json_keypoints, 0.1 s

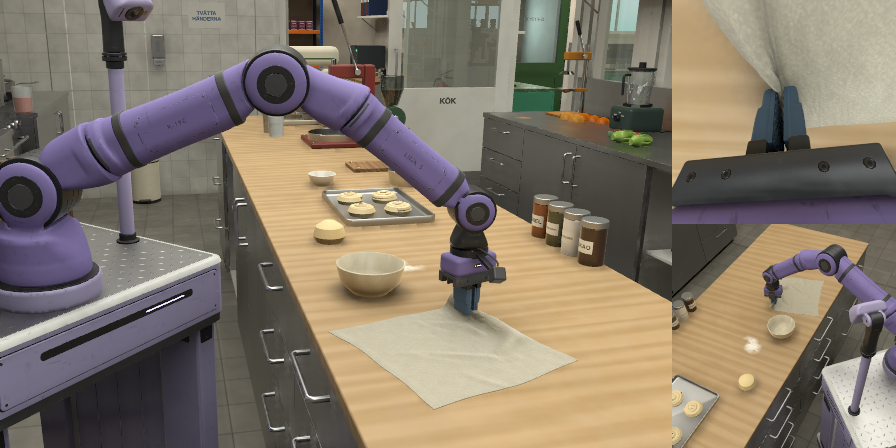R 876 363 926, 1 0 -100, -47 -88 0, 5. Camera 1313 -803 1431, -51 82 -27, 85 53 1
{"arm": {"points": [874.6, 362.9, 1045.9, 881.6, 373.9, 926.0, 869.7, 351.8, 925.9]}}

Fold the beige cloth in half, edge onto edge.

{"arm": {"points": [864.4, 344.7, 1085.5, 871.8, 356.9, 965.7, 860.1, 335.2, 965.3]}}
